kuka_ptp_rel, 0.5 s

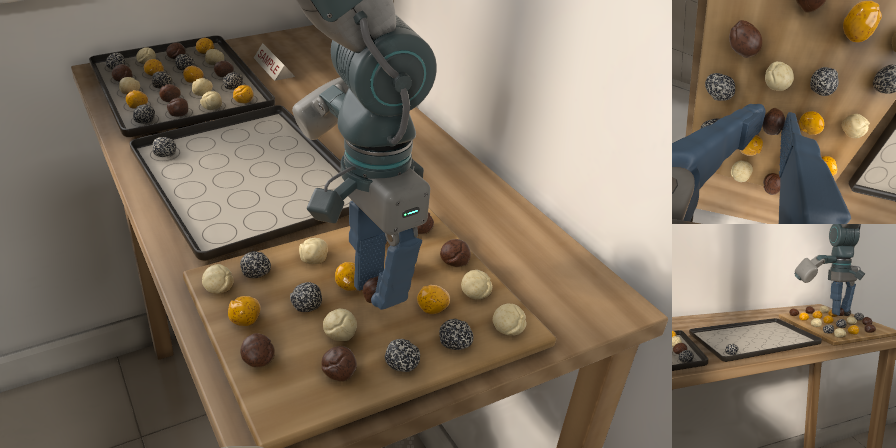R joints 7 60 88 0 32 -11, 633 -69 51, -1 0 -100, -7 100 0, 25. Torso joints 267. Camera 353 -584 555, 34 73 -59, 91 -42 0

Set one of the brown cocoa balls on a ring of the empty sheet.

PTP_REL {A1 -9.92, A2 -4.04, A3 2.68, A4 0.10, A5 1.39, A6 9.83}
GRIP(22.1)
